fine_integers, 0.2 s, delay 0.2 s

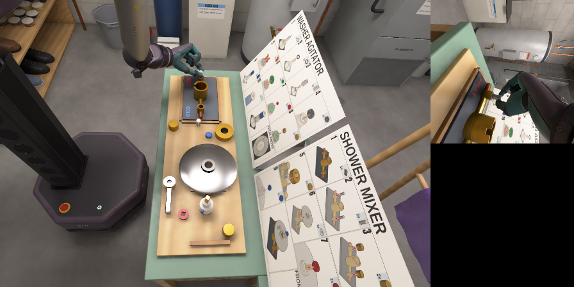R 532 92 77, 79 -13 -60, 19 98 5, 1, tips 16 36 124, 16 60 125, 6 45 63, -10 42 56, -22 42 51. Base. Camera 506 -571 668, 10 53 -84, 100 -4 9
53192,9246,7699,2376,21985,-543,72,1560,3649,12392,1607,5963,12476,649,4480,6307,-999,4199,5623,-2191,4164,5084,0,0,0

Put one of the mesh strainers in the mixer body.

53181,9290,6245,2371,21978,-541,31,1684,4809,12077,1760,4931,12120,646,4481,6297,-1046,4147,5688,-2155,4166,5070,-2,-8,0
